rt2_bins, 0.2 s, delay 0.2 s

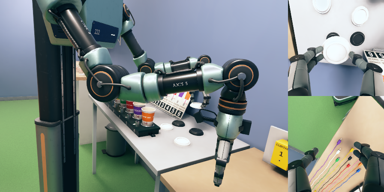R 584 -267 183, 0 0 -100, 19 98 0, 91, tips 0 -55 145, 12 53 147, -12 53 146. L 530 364 178, 0 0 -100, -74 67 0, 64, tips 0 42 145, 12 -40 147, -12 -40 147. Base. Camera 491 -733 459, -24 94 -24, 96 26 7

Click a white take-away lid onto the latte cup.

0 128 128 128 128 128 128 71 128 128 128 128 128 128 128 128 128 128 128 128 128 128 128 155 128 128 128 128 128 128 128 128 128 123 121 152
